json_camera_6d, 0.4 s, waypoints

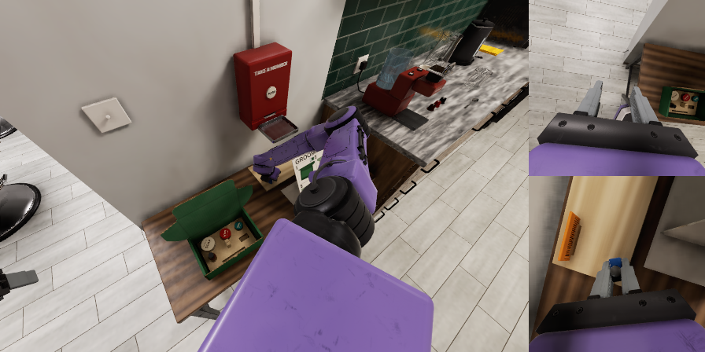R 36 4 964, 19 25 95, 89 37 -28, 19. L -528 231 420, -23 27 94, 83 -44 33, 50. Base. Head -59 53. Camera 839, 0 -61 -80
{"right": {"position": [0.036, 0.004, 0.964], "rotation": [0.420, -0.895, 0.151, 0.887, 0.370, -0.278], "gripper": 0.019}, "left": {"position": [-0.528, 0.231, 0.420], "rotation": [-0.503, -0.855, 0.122, 0.833, -0.443, 0.331], "gripper": 0.050}, "base": [0.000, 0.000, 0.000], "head": [-1.030, 0.920]}

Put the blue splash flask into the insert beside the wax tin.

{"right": {"position": [0.076, 0.069, 0.831], "rotation": [0.352, -0.929, 0.113, 0.906, 0.308, -0.292], "gripper": 0.000}, "left": {"position": [-0.528, 0.232, 0.419], "rotation": [-0.503, -0.856, 0.121, 0.833, -0.443, 0.331], "gripper": 0.050}, "base": [0.000, 0.000, 0.000], "head": [-1.029, 0.920]}
